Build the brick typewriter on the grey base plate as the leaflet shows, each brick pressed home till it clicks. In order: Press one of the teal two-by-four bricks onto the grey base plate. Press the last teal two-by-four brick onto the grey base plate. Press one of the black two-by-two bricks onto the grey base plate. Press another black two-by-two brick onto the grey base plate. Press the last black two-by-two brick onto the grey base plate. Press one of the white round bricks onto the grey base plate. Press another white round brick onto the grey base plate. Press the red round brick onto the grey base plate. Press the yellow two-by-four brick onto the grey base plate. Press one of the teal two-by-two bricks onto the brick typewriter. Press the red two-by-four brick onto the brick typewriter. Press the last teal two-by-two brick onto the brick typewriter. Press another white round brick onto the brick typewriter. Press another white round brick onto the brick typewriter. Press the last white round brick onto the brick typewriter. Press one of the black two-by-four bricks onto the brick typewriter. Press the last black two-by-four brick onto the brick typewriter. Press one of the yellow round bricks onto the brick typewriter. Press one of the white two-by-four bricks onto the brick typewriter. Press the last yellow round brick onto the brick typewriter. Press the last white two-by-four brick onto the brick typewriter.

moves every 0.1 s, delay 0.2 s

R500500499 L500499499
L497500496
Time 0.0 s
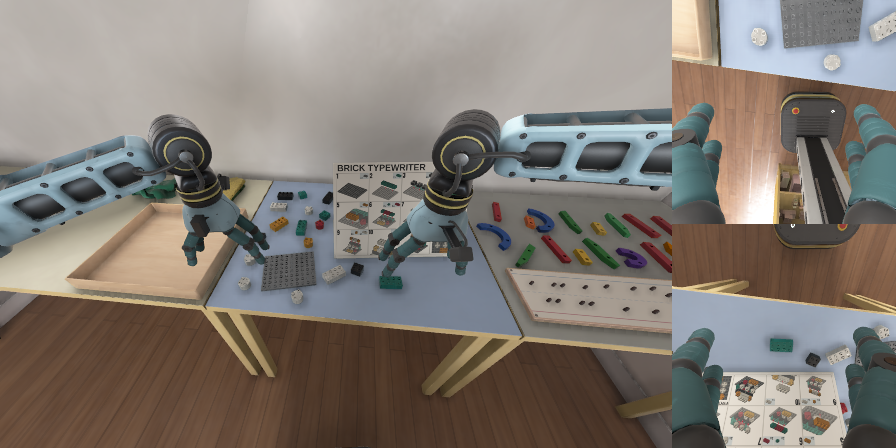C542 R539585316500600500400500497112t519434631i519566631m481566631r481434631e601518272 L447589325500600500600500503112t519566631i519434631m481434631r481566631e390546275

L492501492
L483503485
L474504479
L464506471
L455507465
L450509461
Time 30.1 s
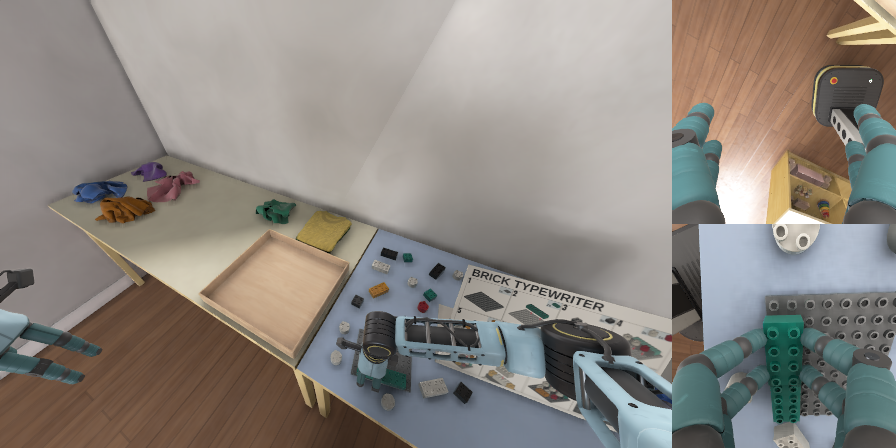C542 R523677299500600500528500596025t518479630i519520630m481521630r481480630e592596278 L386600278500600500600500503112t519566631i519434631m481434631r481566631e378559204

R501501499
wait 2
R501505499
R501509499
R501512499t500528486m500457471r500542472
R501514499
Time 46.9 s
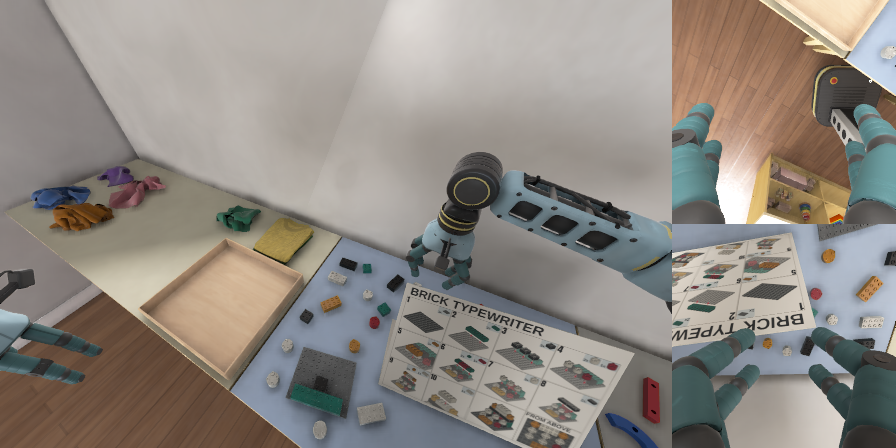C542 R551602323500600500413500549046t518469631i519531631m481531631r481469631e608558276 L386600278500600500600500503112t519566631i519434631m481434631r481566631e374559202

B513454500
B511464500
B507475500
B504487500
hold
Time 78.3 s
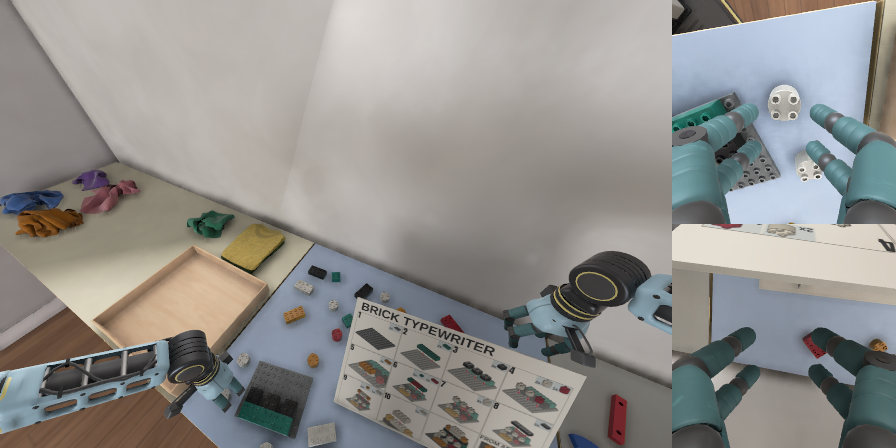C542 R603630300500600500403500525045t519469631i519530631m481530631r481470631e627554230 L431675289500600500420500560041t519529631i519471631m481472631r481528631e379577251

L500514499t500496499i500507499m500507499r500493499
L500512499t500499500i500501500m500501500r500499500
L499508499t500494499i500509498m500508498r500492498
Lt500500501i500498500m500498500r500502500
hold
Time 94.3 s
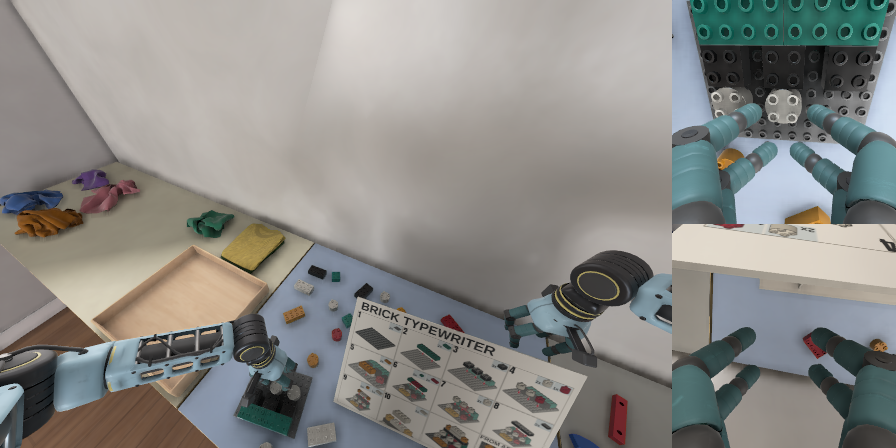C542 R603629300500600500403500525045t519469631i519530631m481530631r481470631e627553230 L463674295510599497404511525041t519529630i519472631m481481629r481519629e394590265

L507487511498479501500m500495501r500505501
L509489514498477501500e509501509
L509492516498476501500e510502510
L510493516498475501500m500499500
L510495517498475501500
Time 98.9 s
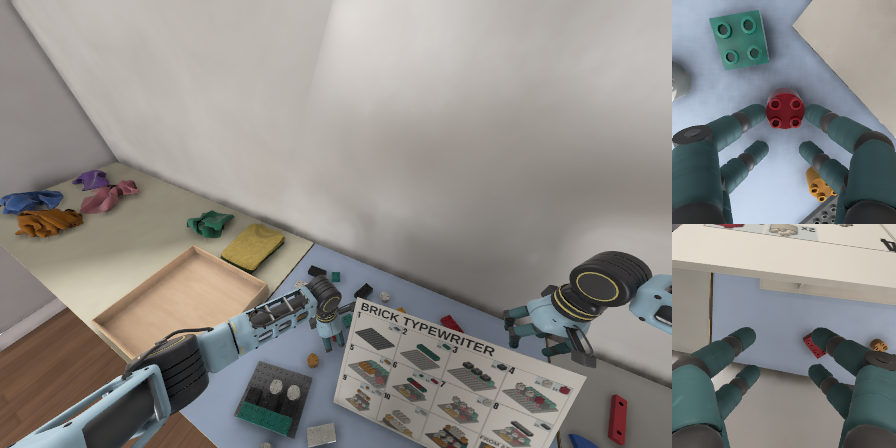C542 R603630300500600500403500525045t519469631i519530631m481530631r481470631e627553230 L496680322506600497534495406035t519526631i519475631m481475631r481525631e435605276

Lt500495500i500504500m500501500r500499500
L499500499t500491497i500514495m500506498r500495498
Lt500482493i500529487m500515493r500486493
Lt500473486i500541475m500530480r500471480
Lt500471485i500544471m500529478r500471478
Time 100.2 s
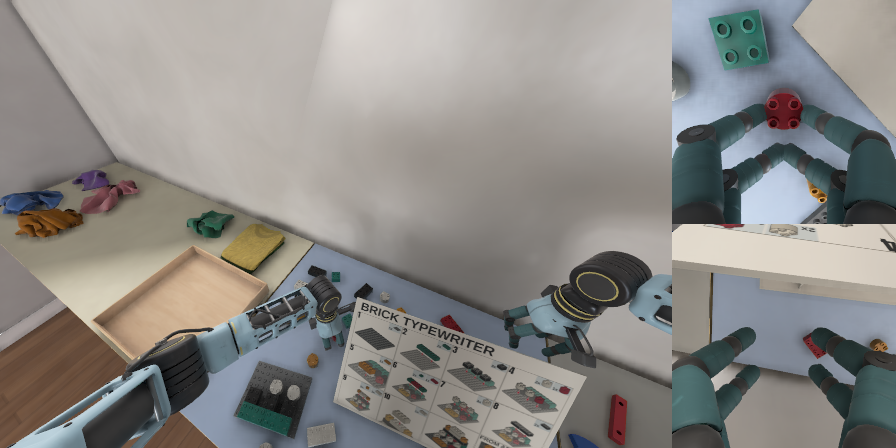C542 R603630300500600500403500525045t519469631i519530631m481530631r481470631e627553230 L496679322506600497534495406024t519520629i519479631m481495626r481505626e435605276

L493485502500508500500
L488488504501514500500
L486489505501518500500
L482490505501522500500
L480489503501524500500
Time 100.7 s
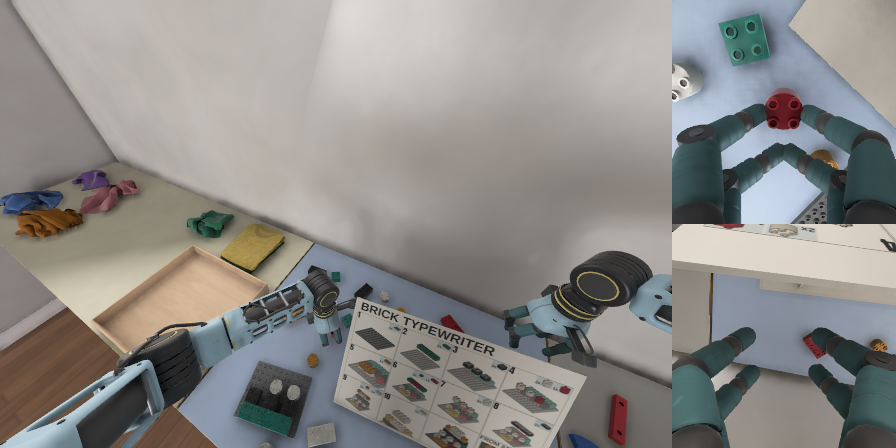C542 R602630300500600500403500525045t519469631i519530631m481530631r481470631e627553230 L493673323506600497522496402024t519520629i519479631m481495626r481505626e430603278

L478490500501525500500
L478490497500525500500
L478491495500525500500
L478490494500525500500
L478490494501525500500
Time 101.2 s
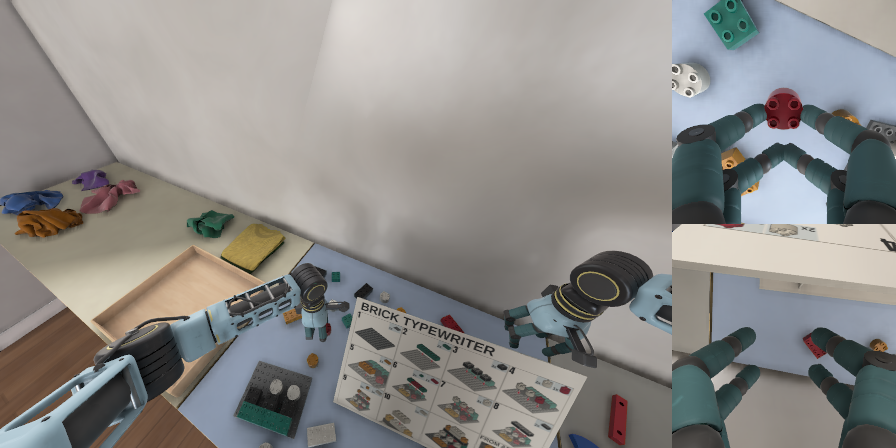C542 R603630300500600500403500525045t519469631i519530631m481530631r481470631e627553230 L486670323505600497491497400024t519520629i519479631m481495626r481505626e423600279

L478490494501525500500
L478491493500525500500
L478491493500525500500
L479492492500525500500
L478493491500525500500e480488497
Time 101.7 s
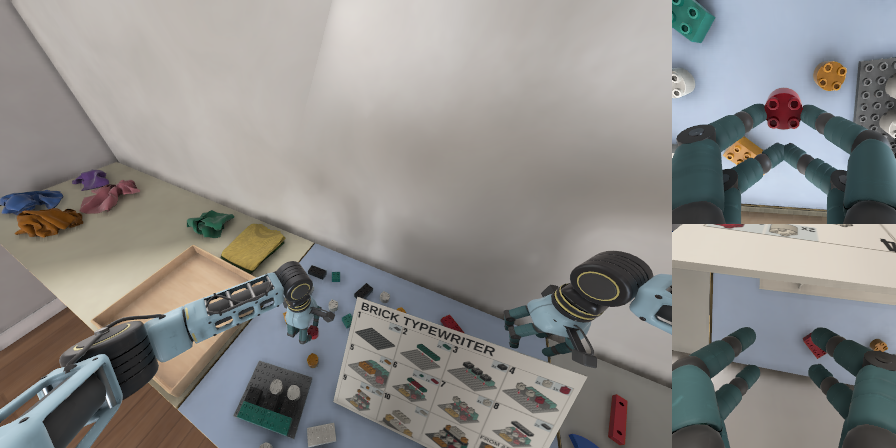C542 R603630300500600500403500525045t519469631i519530631m481530631r481470631e627553230 L477666321504600496457498410024t519520629i519479631m481495626r481505626e414597277

L478494490500525500500
L478495489500525499500
L479497488500525499500
L480498487500525499500
L482501485500525500500
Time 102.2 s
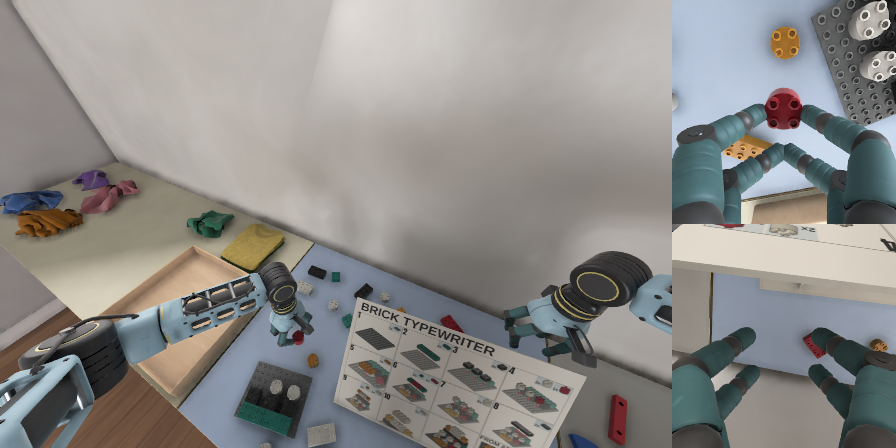C542 R603630300500600500403500525045t519469631i519530631m481530631r481470631e627553230 L468664317503600495425499433024t519520629i519479631m481495626r481505626e406593275

L483504484500525500500
L485506482500525500500
L486507482500525499500
L487508481499525499500
L486509481499525500500
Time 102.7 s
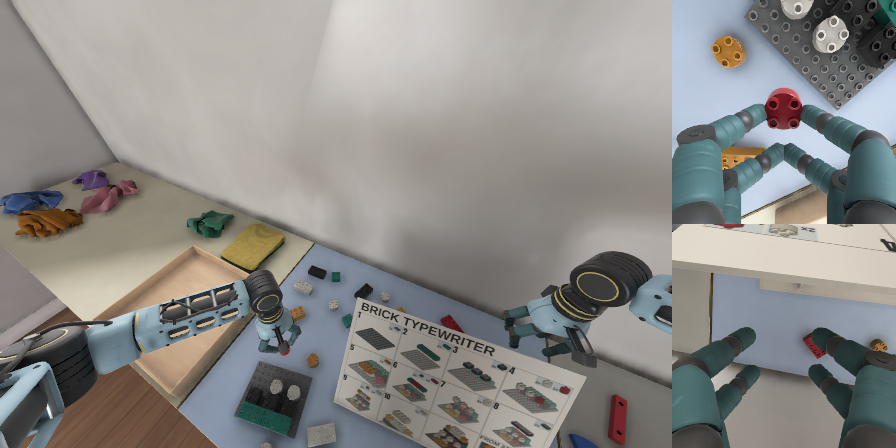C542 R603630300500600500403500525045t519469631i519530631m481530631r481470631e627553230 L461665311502600495407500463024t519520629i519479631m481495626r481505626e399590271

L486509481499525500500
L487509481500525500500t500471487i500546467
L487508482500525499500
L487508482499525499500
L488507484499522499500
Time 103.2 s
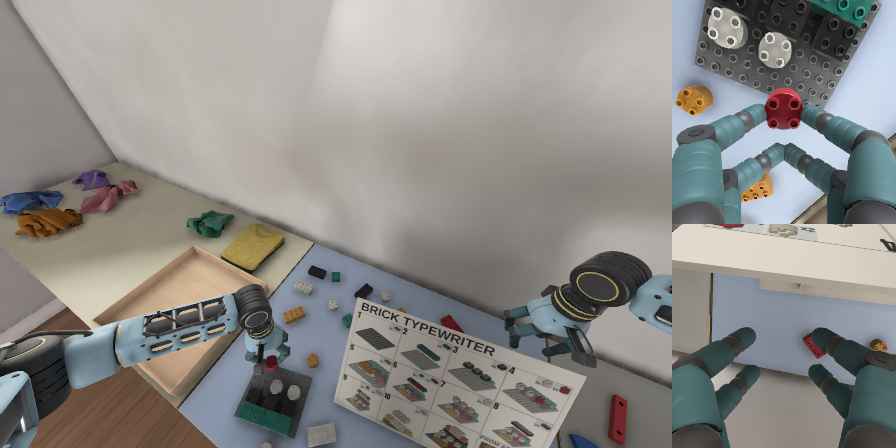C542 R603630300500600500403500525045t519469631i519530631m481530631r481470631e627553230 L457668305501600494400500495024t519520629i519480631m481495626r481505626e395589268

L489507485499519499500
L492505488500515500500
L494503491500511500500
hold
L498501498500503500500
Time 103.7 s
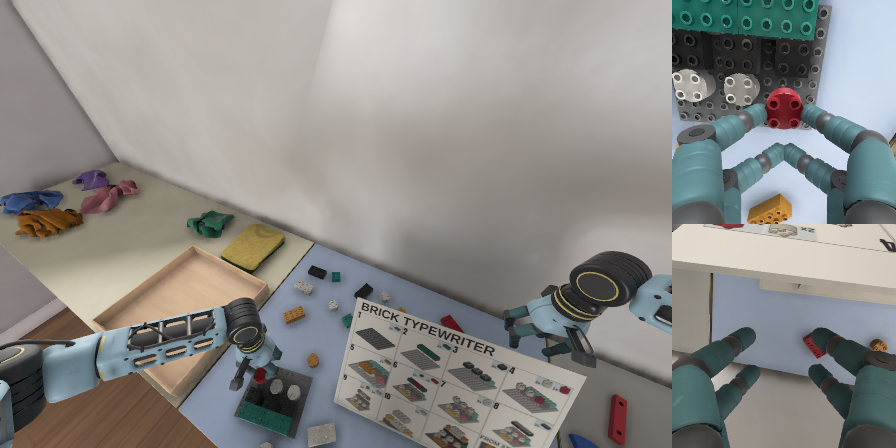C542 R603630300500600500403500525045t519469631i519530631m481530631r481470631e627553230 L452671298500600493403501525024t519520630i519480631m481495626r481505626e392588265

L499500499
hold
hold
L499504500501500500500
L499508501502499501500
L500512500
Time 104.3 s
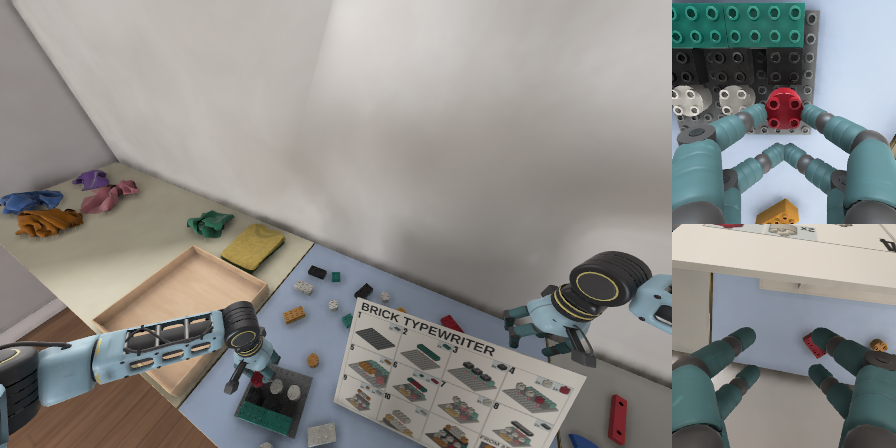C542 R603630300500600500403500525045t519469631i519530631m481530631r481470631e627553230 L452672298499600493404501527024t519520630i519480631m481495626r481505626e392588265

L500513499
L499511498
L499509498
L499506498
L500505498
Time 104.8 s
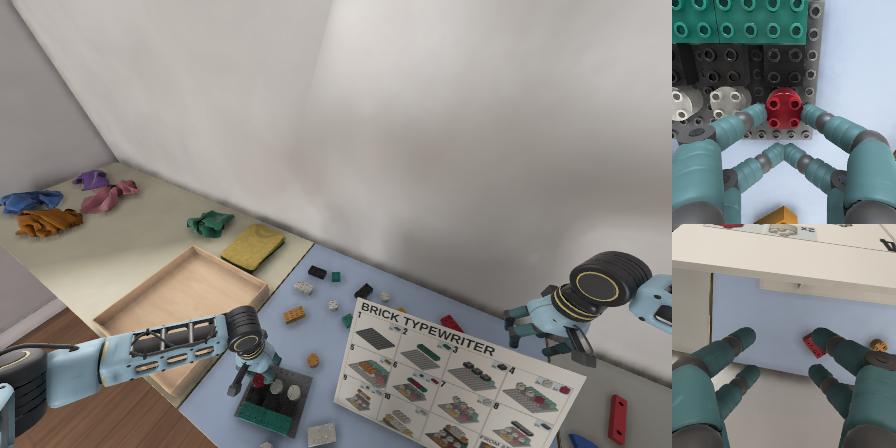C542 R603630300500600500403500525045t519469631i519530631m481530631r481470631e627553230 L451676298499600495404500526024t519520630i519480631m481495626r481505626e393590265

hold
hold
hold
L499504499
L499507499e501500503
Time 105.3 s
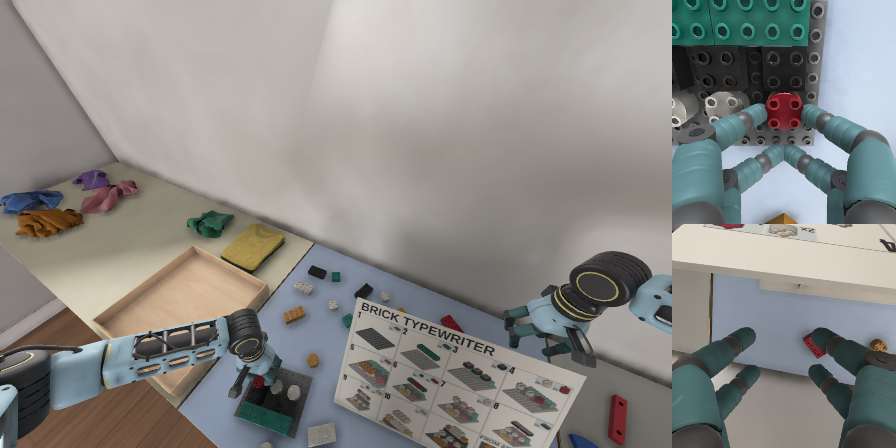C542 R603630300500600500403500525045t519469631i519530631m481530631r481470631e627553230 L452678298498600495404500526024t519520630i519480630m481495626r481505626e393590265

L499509499
L499509499
L499509499
Lt500469484i500545470
hold
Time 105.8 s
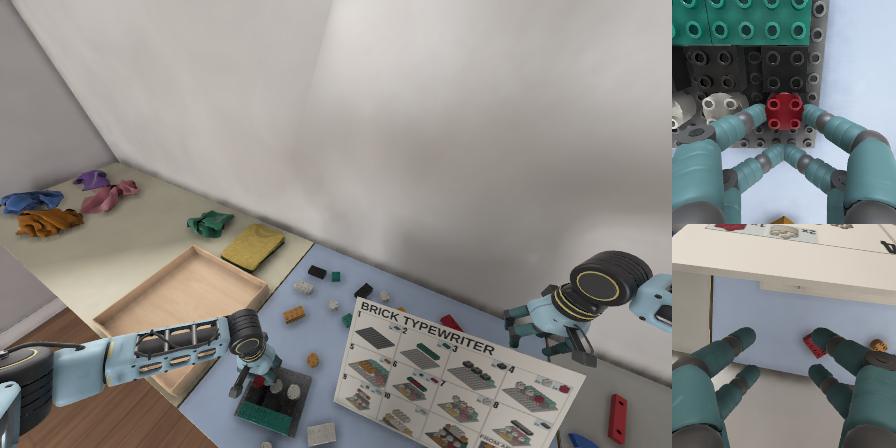C542 R603630300500600500403500525045t519469631i519530631m481530631r481470631e627554231 L451679299498600495404500527024t519520630i519480630m481495626r481505626e393590267

L499508499501500499500
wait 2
L499504499
L499500499t500476489i500536480m500523484r500477484
L498499499t500492498i500514496m500509496r500491496
L497498500501500499500t500501500i500499500m500499500r500501500
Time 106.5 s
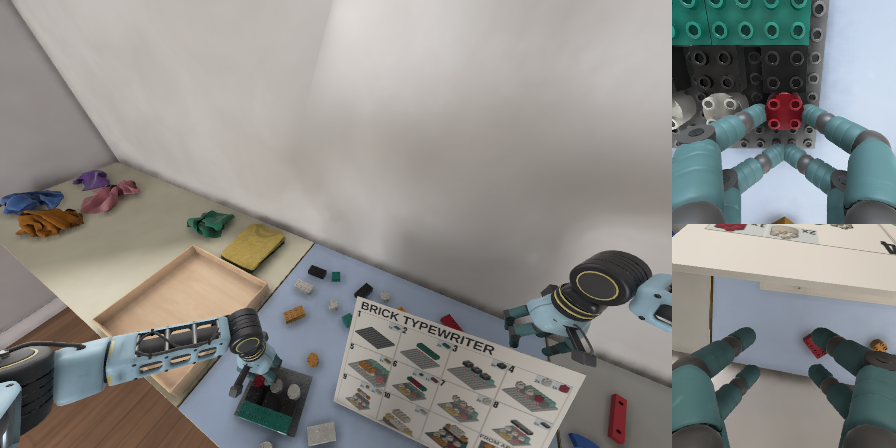C542 R603629300500600500403500525045t519469631i519530631m481530631r481470631e627554231 L451678299499600494404500527024t519520629i519480630m481495626r481505626e393590266

L497496500500500496500t500503500i500497500m500497500r500503500
L496493500499500493500t500500499i500501499m500500499r500500499
L497486499499499493500t500502500i500500499m500499500r500501500
L498478500499497496500t500509501i500492500m500486502r500514502
L501473505500494499500t500526501i500476499m500469504r500530504
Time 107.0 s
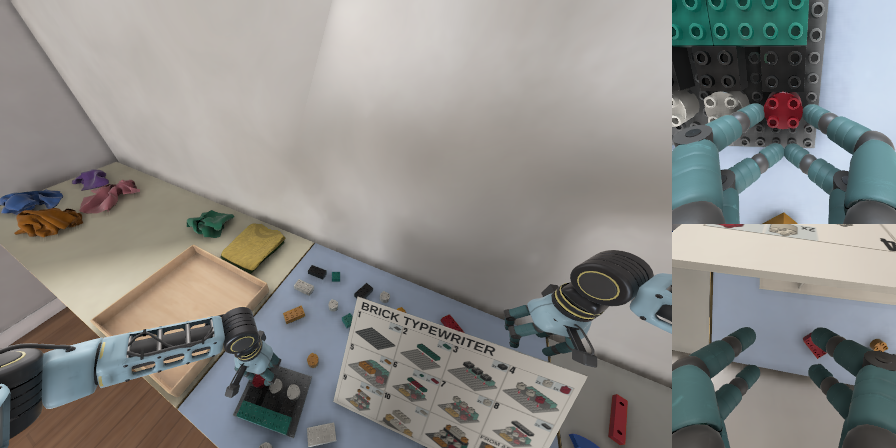C542 R603629300500600500403500525045t519469631i519530631m481530631r481470631e627553230 L451675298505600494404506526030t519523629i519477631m481493627r481508626e391588264

L504472513500490501500t500527501i500474500m500464504r500535504
L508480526501486502500t500516500i500482500m500471502r500528503
L511488537501483502500i500492500m500483501r500517501
L515496550501480503500t500499500m500492500
L517499558501478503500m500496500r500504500
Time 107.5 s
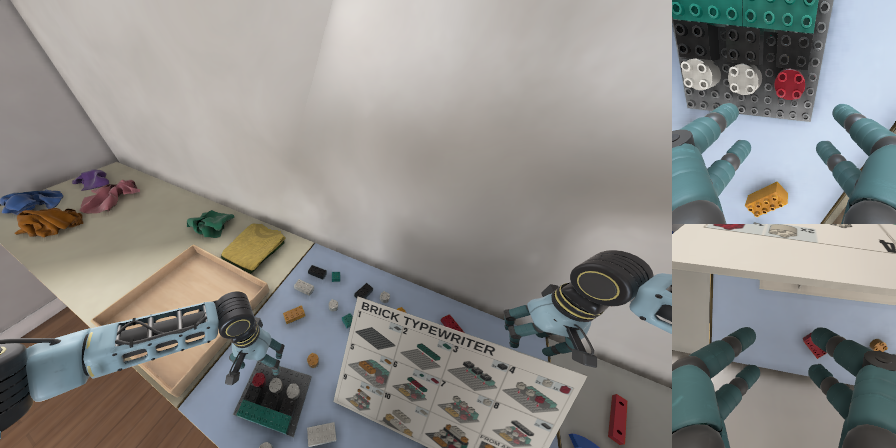C542 R603629300500600500403500525045t519469631i519530631m481530631r481470631e627553230 L453667307504600495401505510078t519547631i519453631m481456631r481544631e392586267

L519499563502476503500
L519499564503476502500
L518499561503477502500r500501500e545502530
L516500555503478502500
L513506544503481502500
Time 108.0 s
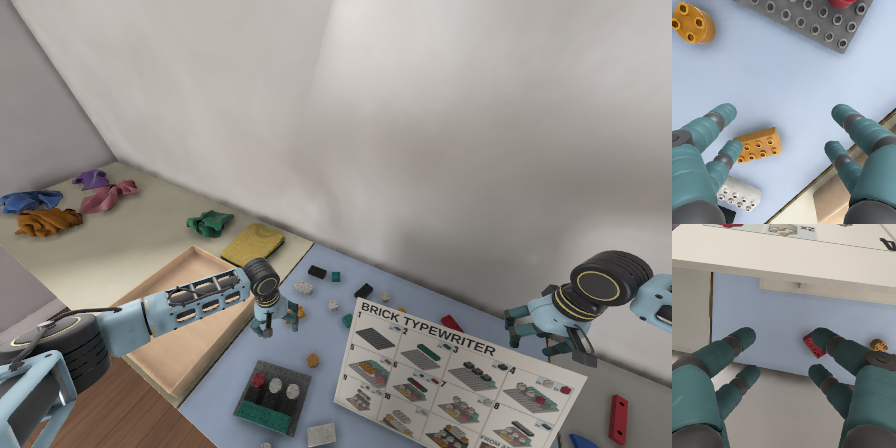C542 R603629300500600500403500525045t519469631i519530631m481530631r481470631e627553230 L461667332502600497403501477078t519547631i519453631m481453631r481546631e408590279

L509513532503484502500
L505519519502488501500
L501519510502491501500
L500514503
hold
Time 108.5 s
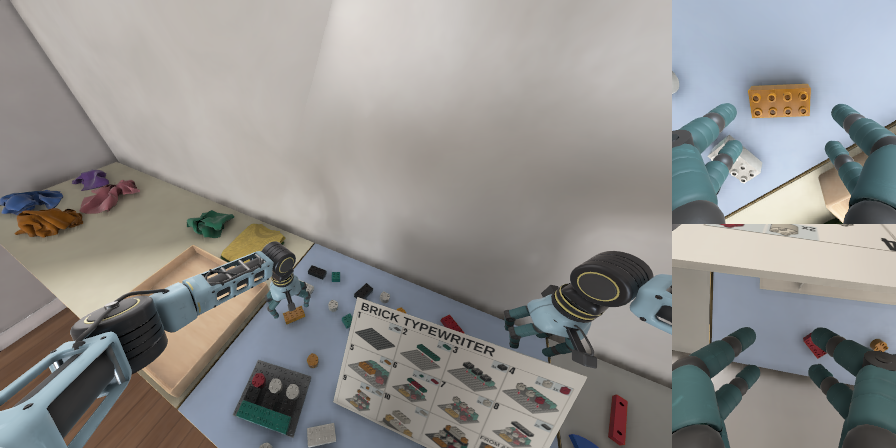C542 R603630299500600500403500525045t519469631i519530631m481530631r481470631e627553230 L464672343500600499409500460078t519547631i519453631m481453631r481547631e422591285

L499503499501499500500
hold
hold
L499499499
L500503500
L500509501
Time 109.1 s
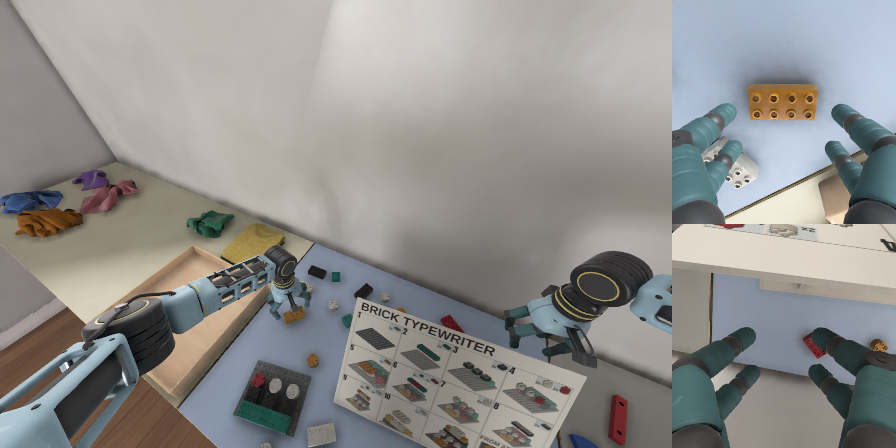C542 R603630300500600500403500525045t519469631i519530631m481530631r481470631e627553230 L464674343500600500410500457078t519547631i519453631m481453631r481547631e423592284

L500514501t500496500i500506500m500505500r500495500
L499514501t500487500i500520499m500519499r500481499
L499510500t500494500i500509500m500509500r500492500
Lt500484498i500522497m500523497r500478497
Lt500504500i500493500m500493500r500507500
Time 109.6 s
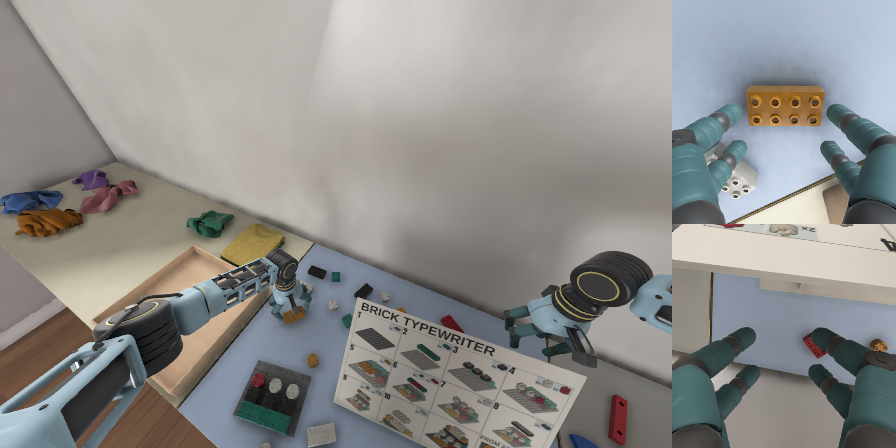C542 R603630300500600500403500525045t519469631i519530631m481530631r481470631e627553230 L464679344500600500410500457060t519540631i519463631m481465631r481535631e426593285

L499502499t500505500i500492500m500491500r500509500
L499502499t500497500i500504500m500501500r500499500
Lt500490500i500514499m500511499r500489499
Lt500479497i500530494m500528494r500472494
Lt500495500i500507500m500505500r500495500
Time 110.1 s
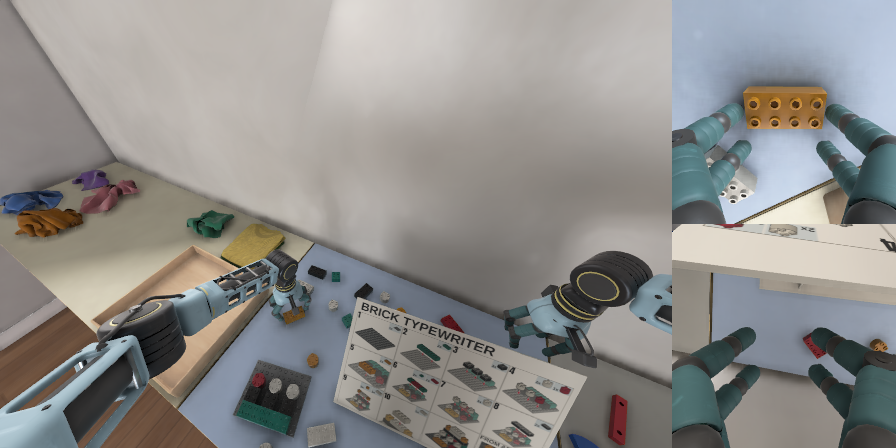C542 R603630300500600500403500525045t519469631i519530631m481530631r481470631e627553230 L464679344500600500410500457060t519539631i519462631m481467631r481533631e427594284

L499500499t500486498i500522496m500513496r500487496
L499500499t500483497i500527494m500511496r500489496
Lt500473494i500541487m500525489r500475489
Lt500466489i500550478m500530483r500470483
Lt500466489i500551477m500523487r500477487
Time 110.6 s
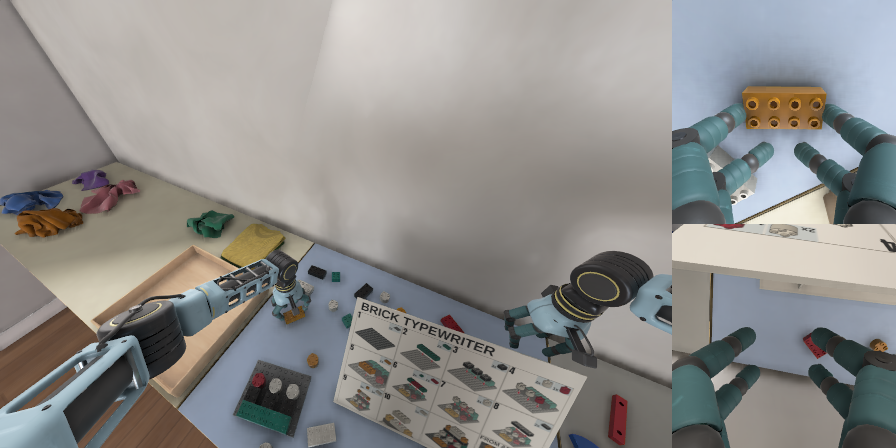C542 R603630300500600500403500525045t519469631i519530631m481530631r481470631e627553230 L464679344500600500410500457057t519537631i519463631m481490625r481511625e427594284

Lt500461486i500555473m500521487r500479487
Li500556472
Li500555473
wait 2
L499492499
L499483498500501500500
L499472497500505500500
L499466493500510500500
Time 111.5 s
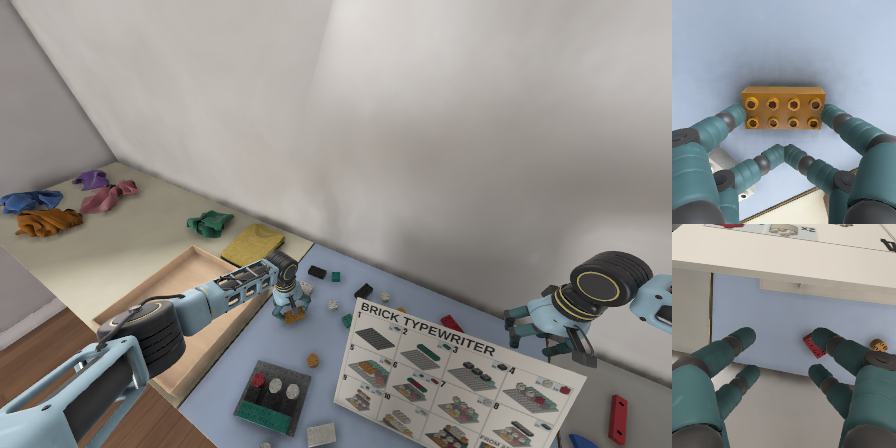C542 R603630300500600500403500525045t519469631i519530631m481530631r481470631e627553230 L464678344500600500410500457056t519535630i519463631m481495624r481505624e425593284

L500469485500514499500
L500477474500516499500e472491494
L500487459500518499500e468494489
L500493447499521500500
L500496439499524500500
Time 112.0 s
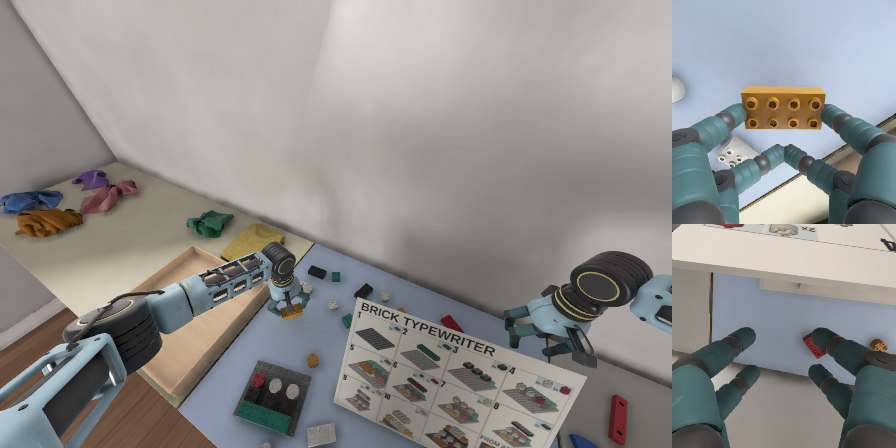C542 R603630300500600500403500525045t519469631i519530631m481530631r481470631e627553230 L464667337501600501403501474056t519535630i519463631m481495624r481505624e414590283

L501497435499525500500
L501497436499525499500
L501499440499523499500
L501504450499520500500
L500510462499517500500
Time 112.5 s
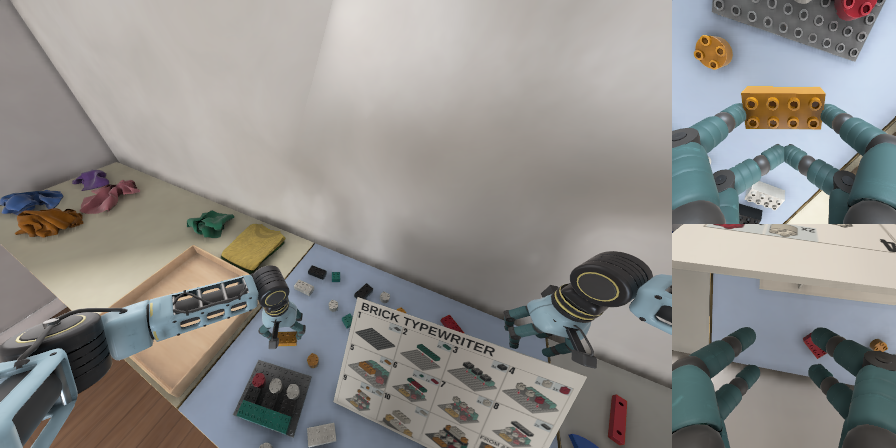C542 R603630300500600500403500525045t519469631i519530631m481530631r481470631e627553230 L465666316501600501400501504056t519535630i519463631m481495624r481505624e401589275

L500515476499513500500
L500517487499510500500
L500512494499506500500
L500507497
hold
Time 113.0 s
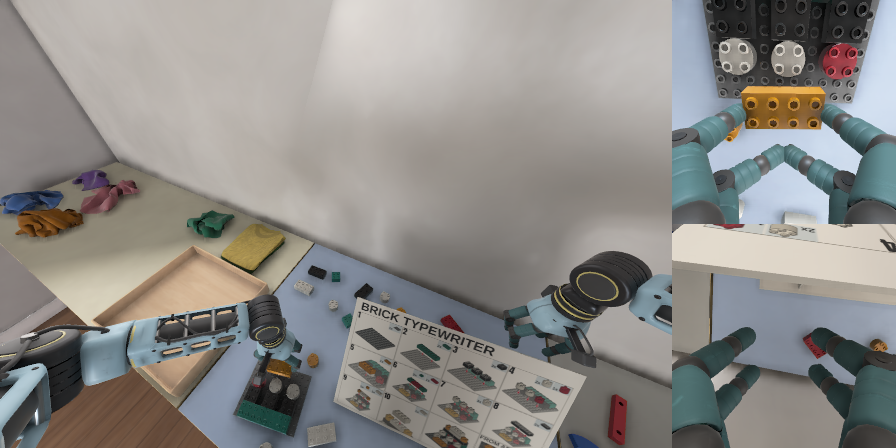C542 R603630300500600500403500525045t519469631i519530631m481530631r481470631e627553230 L465671303501600500403501526056t519535630i519463631m481495624r481505624e400590272

hold
hold
L497501500
L496502501500500499500
L496505501
L498508501
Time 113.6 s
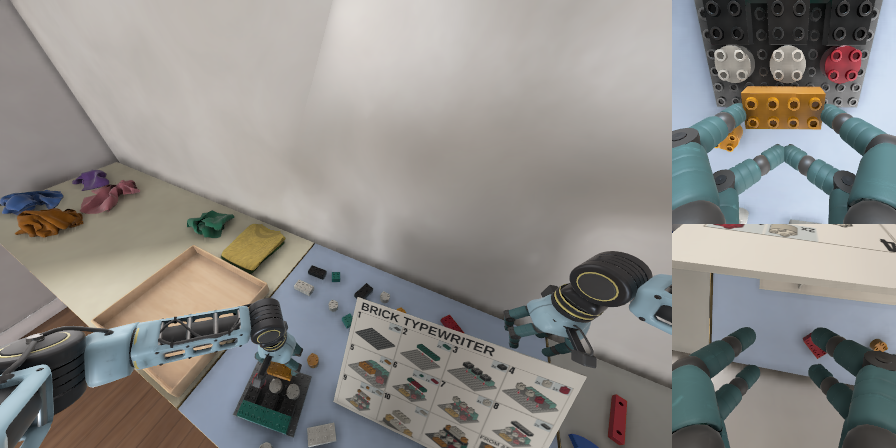C542 R603630300500600500403500525045t519469631i519530631m481530631r481470631e627553230 L465671303501600500404501527056t519535630i519463631m481495624r481505624e399591272

L499511500501500500500
L499512499
L499510498
L498508497
L499506498
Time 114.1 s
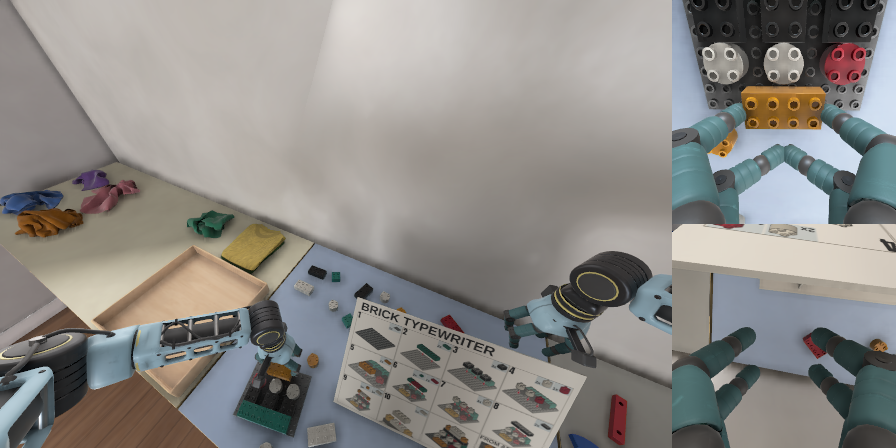C542 R603630300500600500403500525045t519469631i519530631m481530631r481470631e627553230 L464675304501600500404501527056t519535630i519463631m481495624r481505624e400592271

L499505498
hold
hold
hold
L499505499
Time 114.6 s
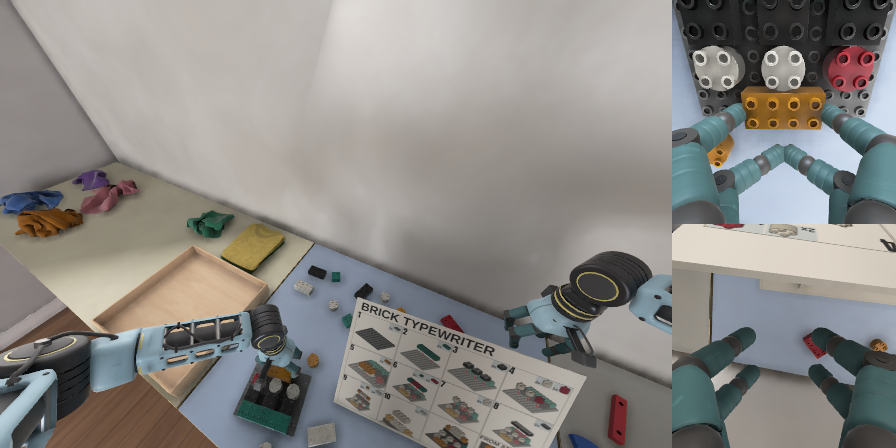C542 R603630300500600500403500525045t519469631i519530631m481530631r481470631e627553230 L464677303501600500404501527056t519535630i519463631m481495624r481505624e401593271

L499508499
L499512499
L499514499
hold
L499511499
hold
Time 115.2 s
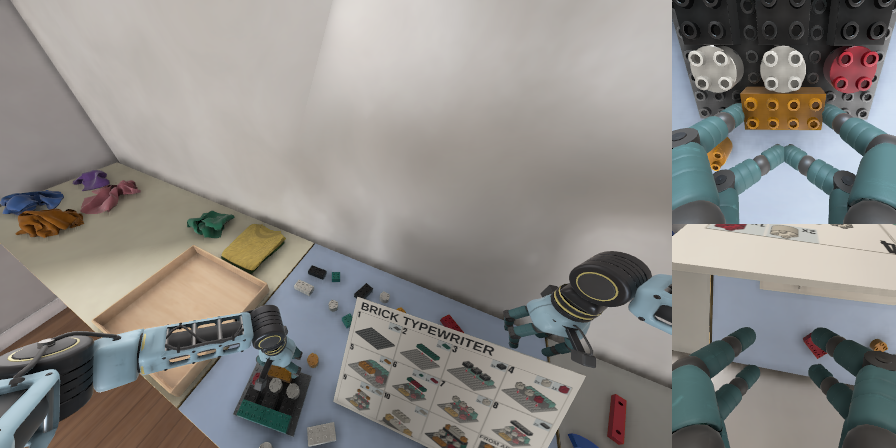C542 R603630300500600500403500525045t519469631i519530631m481530631r481470631e627554231 L464679304501600500404501527056t519535630i519463631m481495624r481505624e401593272

hold
R499493501 L499505499t500480496i500532492m500511494r500489494
R499485500 L499500499t500500501i500501500m500501500r500499500
R499474500 L499499499t500502500i500498500m500498500r500502500
R500465499 L499498499t500504500i500496500m500496500r500504500
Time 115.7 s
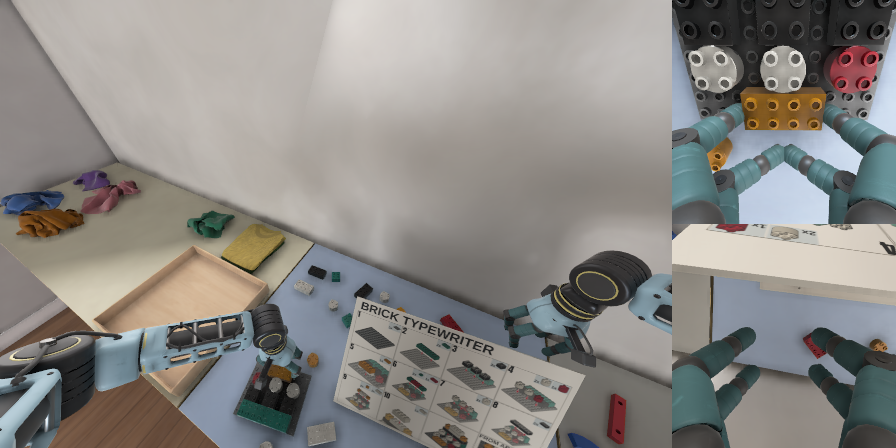C542 R603628300500600500403500525045t519469631i519530631m481530631r481470631e627553230 L464679304501600499404501527057t519536630i519462631m481495624r481506624e401593272

R500459498 L499492498t500510500i500491500m500482503r500518503
R500458497 L499484499t500517500i500484500m500467506r500532506
R500465498 L498474500500503500500t499511501i500488500m500467506r500532506
R500474498e500503499 L497469502500507500500t499501501i500497500m500475504r500525504e491484505
R500485499 L491475509500510500500t499495501i500505500m500486501r500514501
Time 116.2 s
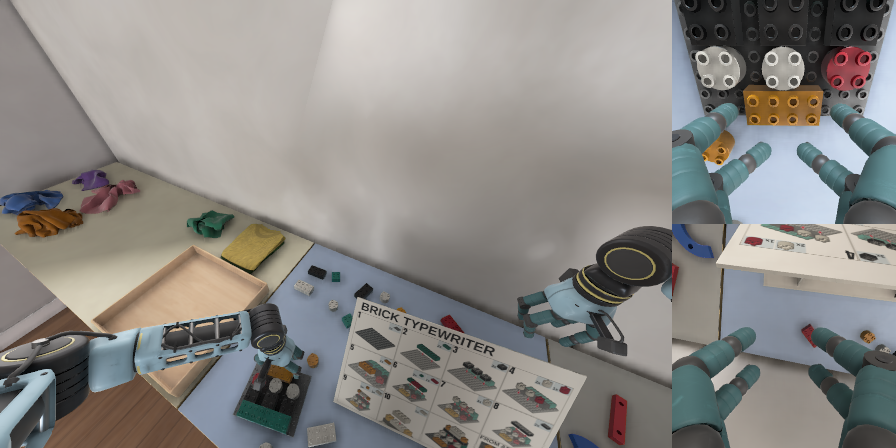C542 R603612300500600501403500525045t519469631i519530631m481530631r481470631e627552227 L464673303501600500404501528088t519552631i519448631m481465631r481535631e400592271

L485484516500512500500t500495500m500493500
L476494526500515500500m500496500r500504500
R499499499 L470500534500517501500t500495500i500505500m500506500r500494500
L467503537500518501500t500488500i500512500m500512500r500488500
L468503535500517501500t500488500i500512500
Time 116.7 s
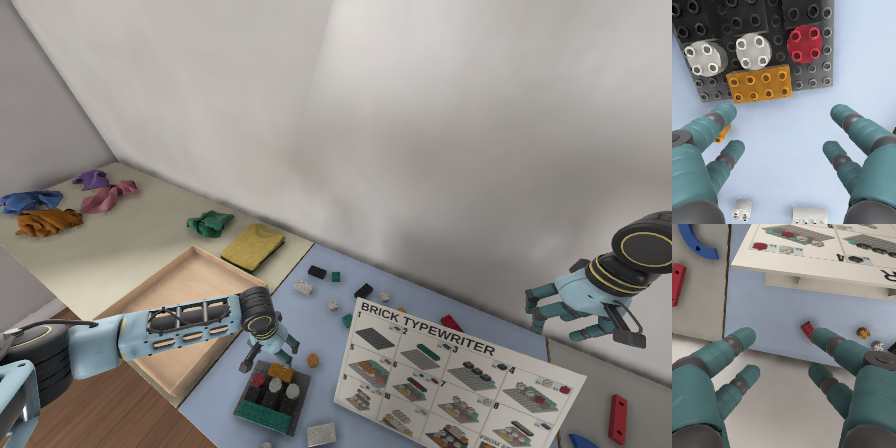C542 R603609299500600500403500525045t519469631i519530631m481530631r481470631e627553226 L456668312501600500411501546074t518544631i519455631m481457631r481543631e397586272

L473502528501514500500t500489500i500512500m500505500r500495500
L480501521501511500500t500495500i500505500m500505500r500495500
L488501512t500497500i500505500
Lt500495499i500508499m500510499r500490499
Lt500499500i500503500m500502500r500498500
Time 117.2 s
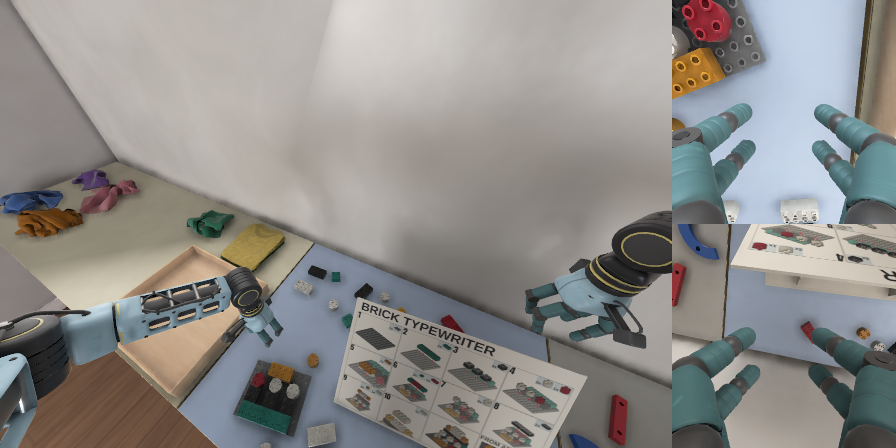C542 R603609299500600500403500525045t519469631i519530631m481530631r481470631e627553226 L448669322501600500420501560050t518532631i519466631m481467631r481533631e396584273

hold
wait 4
R498499499
hold
hold
hold
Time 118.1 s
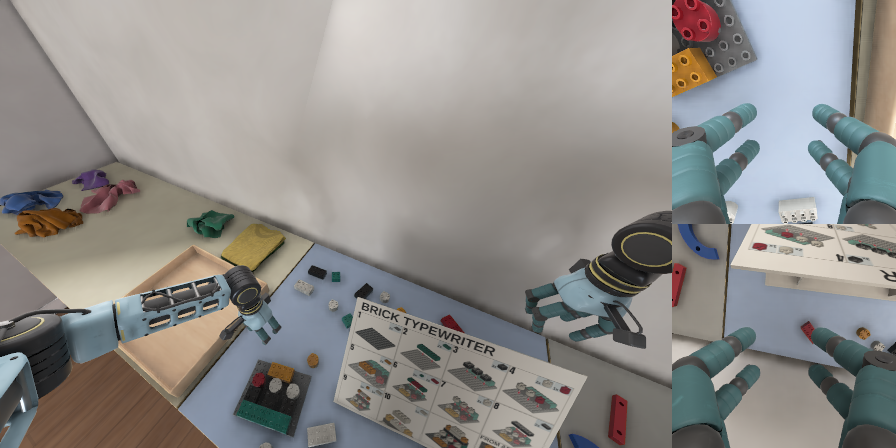C542 R603609299500600500403500525045t519469631i519530631m481530631r481470631e627553226 L447669323501600500420500561045t518531631i519470631m481470631r481531631e396584274

B500500499
B502500492
B505501479
B508502464
B511503451
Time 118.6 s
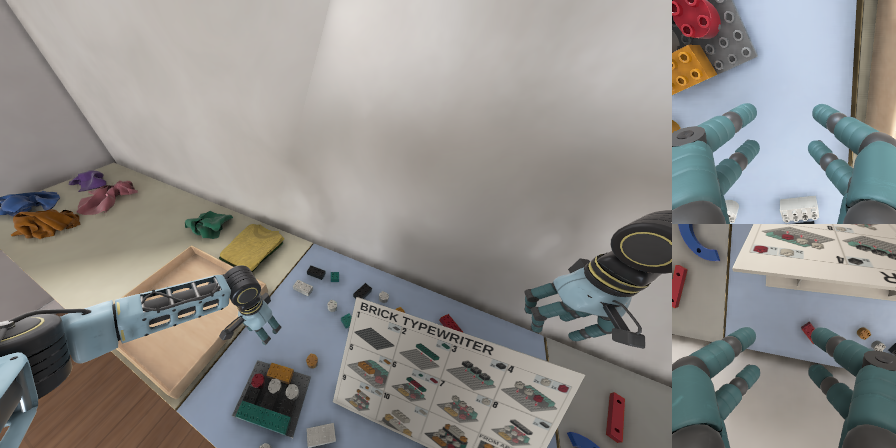C542 R603609300500600500403500525045t519469631i519530631m481530631r481470631e627553228 L447669323501600500420500561045t518531631i519470631m481470631r481531631e396584272

B514503440
B516503431
B517502426
B517502424
B517503426
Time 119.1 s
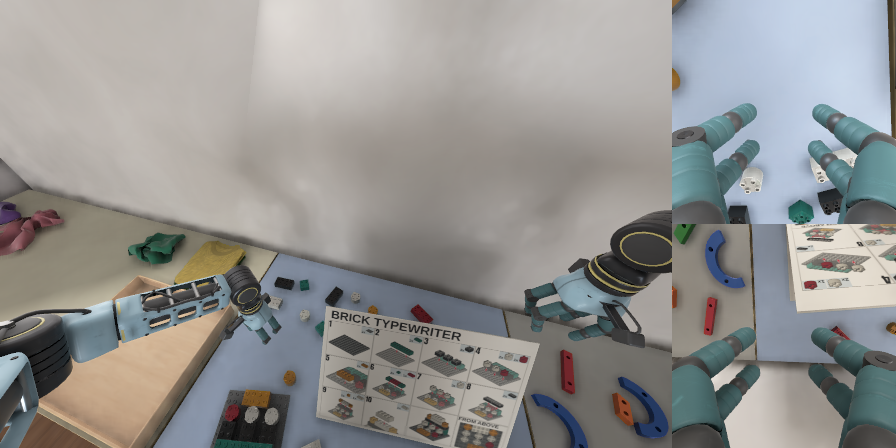C542 R603609299500600500403500525045t519469631i519530631m481530631r481470631e627553229 L448669323501600500420501561045t518531631i519470631m481470631r481531631e395584270

B516503432
B514503441
B511502452
B508501464
B504501479
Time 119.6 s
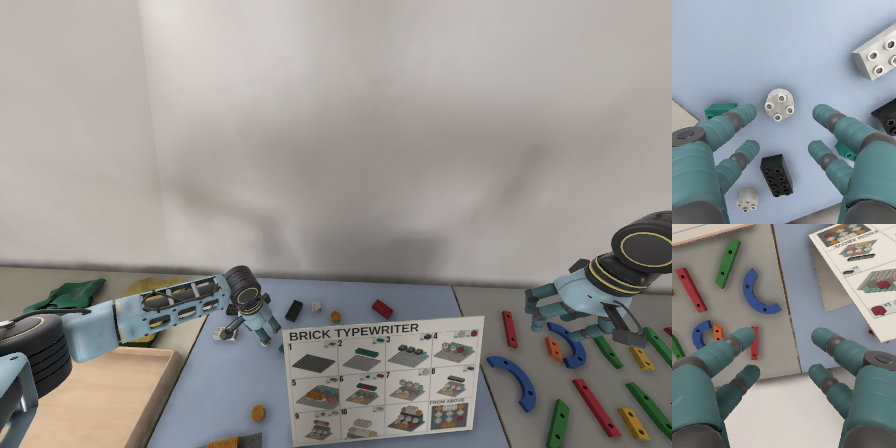C542 R603609299500600500403500525045t519469631i519530631m481530631r481470631e627553226 L448669322500600500420500561045t518531631i519470631m481470631r481531631e396584273

hold
hold
hold
hold
hold
